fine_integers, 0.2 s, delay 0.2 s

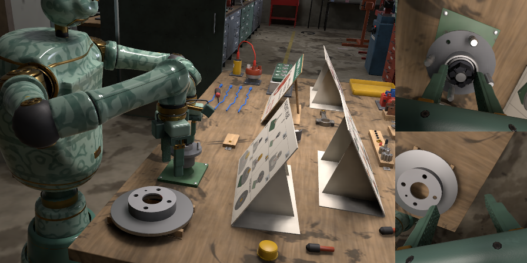R 458 -325 241, 1 0 -100, 51 -86 1, 70. L 438 61 140, 0 1 -100, 100 -4 0, 41. Base. Camera 595 -1159 684, -9 92 -39, 99 11 4
45809,-32479,24080,30260,8225,194,7000,43769,6070,14004,-22644,-21658,-43,4066,0,0,0

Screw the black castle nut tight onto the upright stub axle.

45789,-32445,24090,30257,8226,192,7000,43791,6096,13923,-19109,-24804,-12,1866,0,-12,0
